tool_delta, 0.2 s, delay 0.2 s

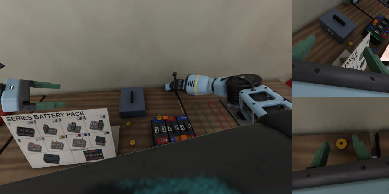R 181 572 619, -19 70 69, 96 -1 27, 52. L -340 279 256, 64 57 51, 62 1 -79, 110. Base. Camera 614, 0 75 66, 100 0 0

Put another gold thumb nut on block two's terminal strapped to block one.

R491500514500500500489 L500500500
